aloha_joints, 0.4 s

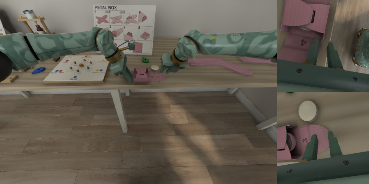R joints 124 35 -113 92 -114 61 45, 686 -154 45, 46 17 -87, 6 -98 -16, 24. L joints 116 22 -103 76 -85 71 -64, 640 34 41, 5 -44 -90, -100 2 -6, 20. Torso joints 151. Base. Head -1 48. Camera 237 -2 378, 66 -1 -75, -2 -100 0
[2.031, 0.391, -1.790, 1.328, -1.484, 1.243, -1.122, 0.18, 2.170, 0.610, -1.970, 1.614, -1.988, 1.069, 0.786, 0.21, 0.151, 0.000, 0.000, 0.000, -0.019, 0.842]

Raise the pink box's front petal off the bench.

[2.028, 0.392, -1.791, 1.326, -1.485, 1.239, -1.121, 0.18, 2.174, 0.598, -1.977, 1.601, -1.998, 1.087, 0.845, 0.21, 0.151, 0.000, 0.000, 0.000, -0.017, 0.841]
